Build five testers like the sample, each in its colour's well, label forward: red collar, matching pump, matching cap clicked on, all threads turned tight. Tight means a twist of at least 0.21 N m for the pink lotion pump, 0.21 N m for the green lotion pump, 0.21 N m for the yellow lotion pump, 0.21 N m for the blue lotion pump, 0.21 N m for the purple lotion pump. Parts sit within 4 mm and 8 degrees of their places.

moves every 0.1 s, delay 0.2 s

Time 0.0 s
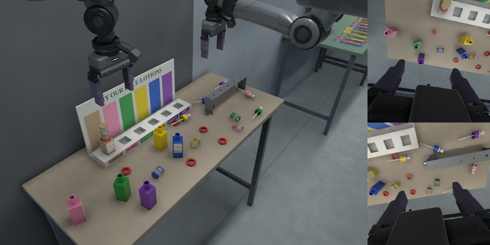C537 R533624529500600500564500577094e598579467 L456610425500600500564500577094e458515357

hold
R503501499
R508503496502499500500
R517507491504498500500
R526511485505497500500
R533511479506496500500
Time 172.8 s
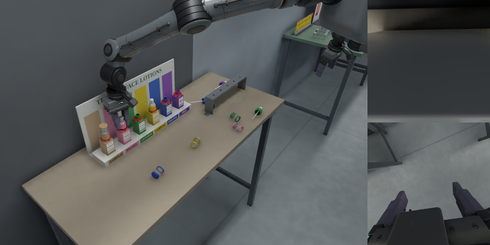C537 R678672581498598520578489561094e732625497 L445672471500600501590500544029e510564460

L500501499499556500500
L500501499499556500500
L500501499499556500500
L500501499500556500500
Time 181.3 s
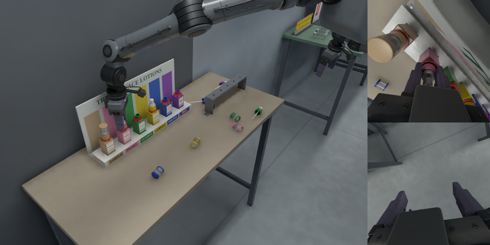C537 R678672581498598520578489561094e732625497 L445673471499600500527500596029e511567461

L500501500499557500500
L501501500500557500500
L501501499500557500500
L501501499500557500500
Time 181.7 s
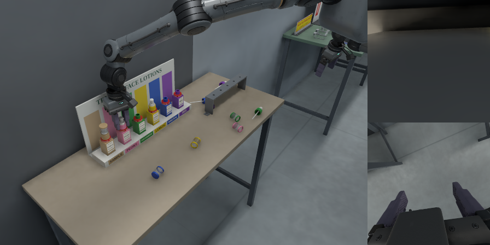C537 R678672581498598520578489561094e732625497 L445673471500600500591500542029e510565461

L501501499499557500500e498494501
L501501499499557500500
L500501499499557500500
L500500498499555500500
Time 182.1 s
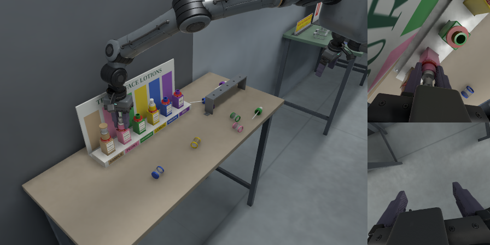C537 R678672581498598520578489561094e732625497 L445673471500600500591501458029e510563461

L501501499499543500500
L500501500500532499500
L501500500500527499500
L501500500500524500500
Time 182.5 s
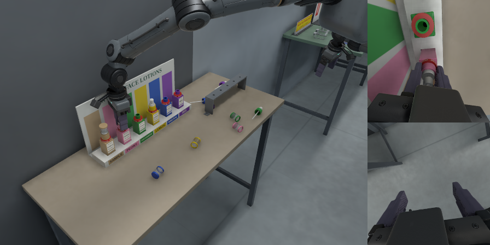C537 R678672581498598520578489561094e732625497 L445673471500600500545500411029e510562461

L500500499499515500500
hold
hold
L500500499500501500513
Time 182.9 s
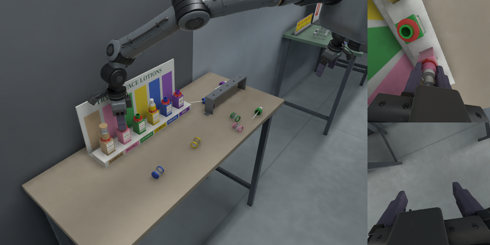C537 R678672581498598520578489561094e732625497 L445673471500600500525500403029e509562462

hold
hold
hold
hold
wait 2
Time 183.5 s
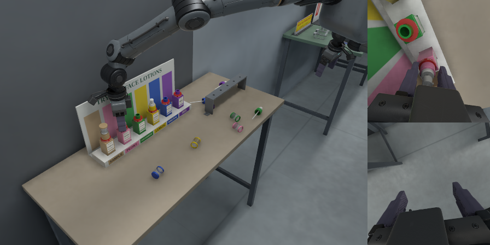C537 R678672581498598520578489561094e732625497 L445673471500600500524500403042e510562462

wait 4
L501500501
hold
L500500500
hold
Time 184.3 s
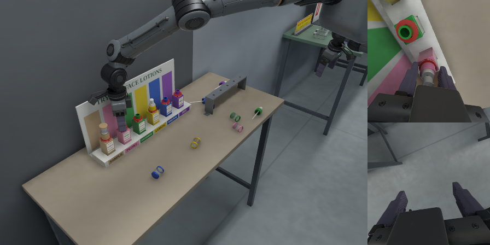C537 R678672581498598520578489561094e732625497 L445673471500600500524500403042e510562462

hold
L500493500
L502486501500499500505
L512480505500497500500
L525479511500495500500
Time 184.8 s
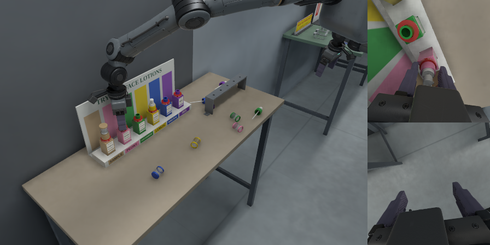C537 R678672581498598520578489561094e732625497 L446670471500600500524500403042e509560460

L538487516500490500500
L545497520500485499500
L548504521500482499500
L548506521500481500500
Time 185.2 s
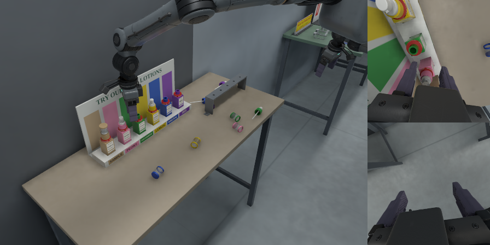C537 R678672581498598520578489561094e732625497 L461665478500600500539500408047e512552445

L548507521500481500500
L548507521501481499500
L547508521501481499500e502502497
L547508521500481499500e500503501
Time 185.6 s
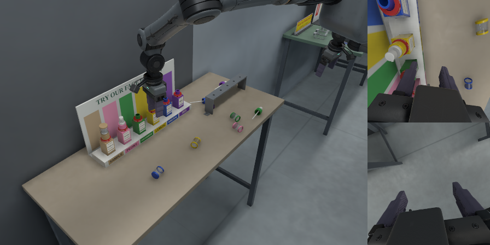C537 R678672581498598520578489561094e732625497 L482667487499600500563500423047e514551440

L548507521500482499500e498503506
L547506521500483500500e497502509
L547507521500488500500
L548507521500493499500
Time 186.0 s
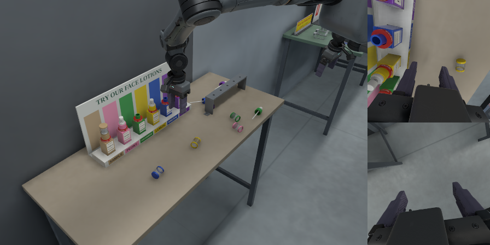C537 R678672581498598520578489561094e732625497 L503670496500600500582500443047e514552442

L548507521
L547507521e491506528
L547507520499500501500
L546507521497500503500
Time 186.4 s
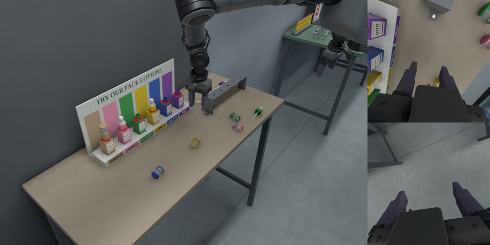C537 R678672581498598520578489561094e732625497 L524674505500600499585499448047e511555452

L547508519493500504500
L545507518489500506500
L545506518487500507500e512522592
L546506518487500508500e524523594
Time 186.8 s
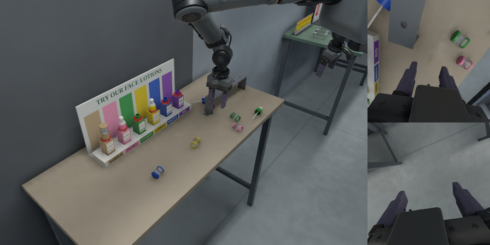C537 R678672581498598520578489561094e732625497 L544677514494599490585500448047e509562478

L545506518487500508500e535524587
L546506517487500507500e546520582
L547506518487500507500e557510581
L546505519487500508500e566503575
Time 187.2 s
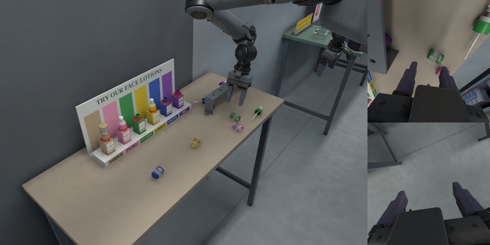C537 R678672581498598520578489561094e732625497 L564680521482594471585500448047e523571517

L545505519488500508500e573499565
L544505517489500507500e574499551
L539506514492500505500e564502534
L531508510495500502500e544507517
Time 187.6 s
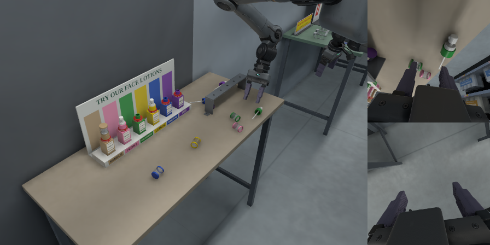C537 R678672581498598520578489561094e732625497 L584682529472584454586500448047e554572545

L517510503
L505509498
L500505498
hold
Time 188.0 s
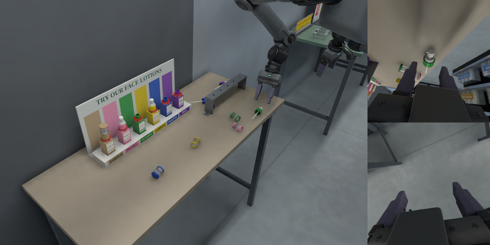C537 R678672581498598520578489561094e732625497 L592686531470581450586500448047e567575550

L500501500
hold
hold
hold
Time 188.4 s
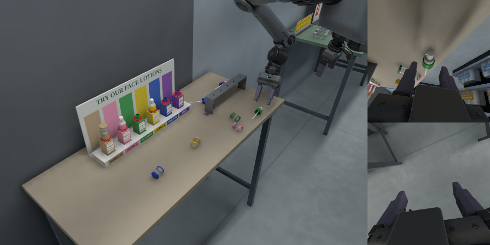C537 R678672581498598520578489561094e732625497 L592686531470582450586500448047e567576549

L498505497
L495512493
L493517489
L493518489500499500473
L495514492
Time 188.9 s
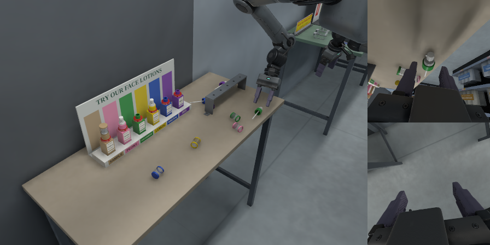C537 R678672581498598520578489561094e732625497 L591690529470581450585500448047e566579548

L497509495
L499504498
hold
L500500500500500500490
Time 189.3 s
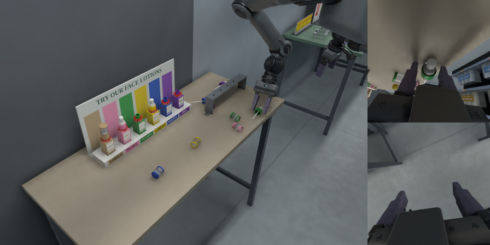C537 R678672581498598520578489561094e732625497 L589695526471581450586500449030e565582546

L500500500500500500490
L500500500500500500490
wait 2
L501493502
L499485503
L486478500502498502500e482480501
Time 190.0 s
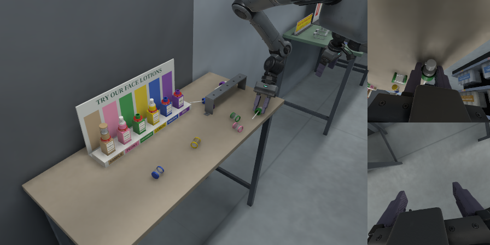C537 R678672581498598520578489561094e732625497 L589694526471581450586500449029e565581547

L471476494504496503500e469475496
L459479489508491506500e457475487
L453483486513487509500e453478480
L453485486518483512500e454478476
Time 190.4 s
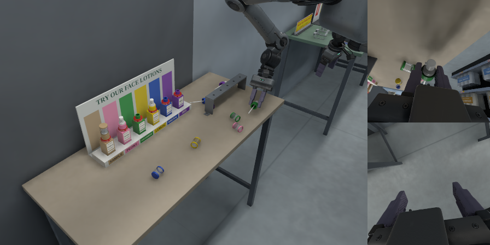C537 R678672581498598520578489561094e732625497 L578685524470584454589508456029e552572544

L454486487521480513500e455481470
L454487487523479513500e453488460
L453487487524478513500e455491454
L453486488525478512500e458492447
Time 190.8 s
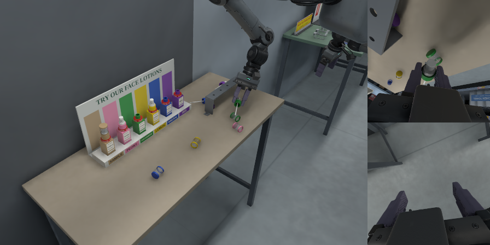C537 R678672581498598520578489561094e732625497 L557678518465589471594533489029e532564531

L453486488524478511500e459495436
L453486487523478510500e464497427
L452485486523478510500e471498419
L451484486522477510500e481498418
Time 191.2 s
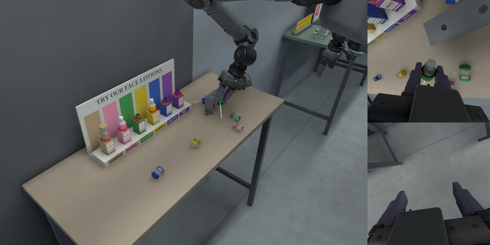C537 R678672581498598520578489561094e732625497 L537672513456590491583544535029e514561503

L451484485520477511500e489499421
L451484485518477511500e498497430
L452485484516478511500e502492445
L462488487513483510500e503493464
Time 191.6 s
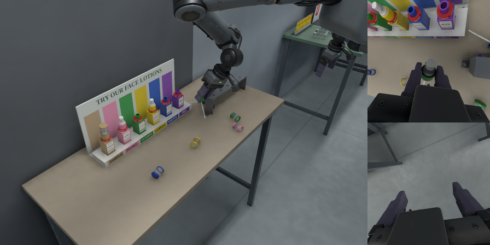C537 R678672581498598520578489561094e732625497 L515665506444583500557538573029e509560469

L473491491509488508500e502498476
L479493493507490506500e503501479
L480493493507490505500e505501479
L482493493506492505500e505500483
